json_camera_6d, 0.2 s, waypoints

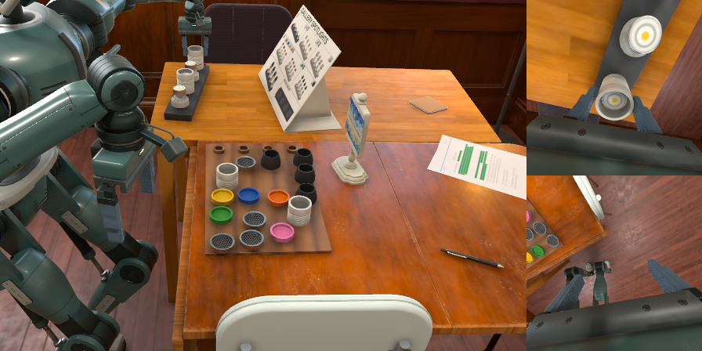R -199 50 806, -4 81 58, -20 56 -80, 110. L -240 -438 1885, -5 80 59, -99 1 -10, 61. Base. Camera 838, 5 -81 -58
{"right": {"position": [-0.199, 0.050, 0.806], "rotation": [0.979, 0.148, -0.139, -0.199, 0.561, -0.804], "gripper": 0.110}, "left": {"position": [-0.240, -0.438, 1.885], "rotation": [0.088, 0.594, -0.800, -0.995, 0.011, -0.101], "gripper": 0.061}, "base": [0.000, 0.000, 0.000]}

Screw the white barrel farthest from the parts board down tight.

{"right": {"position": [-0.199, 0.050, 0.806], "rotation": [0.979, 0.157, -0.133, -0.199, 0.561, -0.803], "gripper": 0.110}, "left": {"position": [-0.241, -0.438, 1.885], "rotation": [0.559, 0.513, -0.651, -0.827, 0.298, -0.476], "gripper": 0.061}, "base": [0.000, 0.000, 0.001]}
